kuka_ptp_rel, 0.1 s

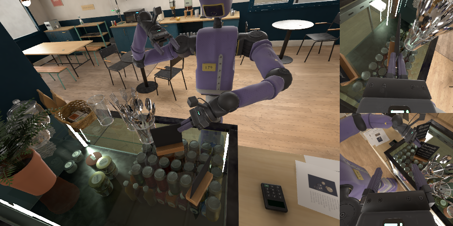R joints 39 69 29 135 -57 90 9, 221 -171 321, 50 69 -52, 82 -57 5, 68. L joints 77 23 -79 77 -79 34 -19, 464 -78 136, 33 -82 -47, -89 -43 13, 4. Torso joints 740. Camera 828 47 542, -70 -30 -65, -29 95 -13

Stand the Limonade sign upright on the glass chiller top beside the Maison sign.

L: PTP_REL {A1 0.87, A2 0.17, A3 0.20, A4 0.38, A5 -0.01, A6 0.47, A7 0.75}
L: GRIP(0.0)
